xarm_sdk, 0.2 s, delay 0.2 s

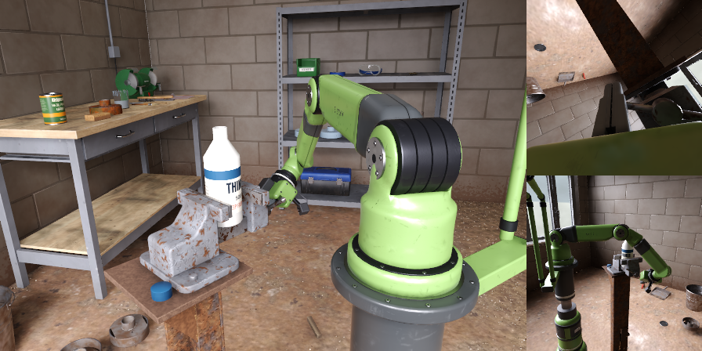R 452 -32 798, -17 77 -61, -95 3 30, 0. Camera -270 352 1193, 82 -49 -30, -52 -86 -3
arm.set_servo_cartesian([452.1, -31.6, 797.5, 153.7, 47.1, -111.7])
arm.set_gripper_position(0)

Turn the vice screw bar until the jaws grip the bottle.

arm.set_servo_cartesian([466.4, -26.0, 882.5, 153.6, 47.8, -112.3])
arm.set_gripper_position(1)
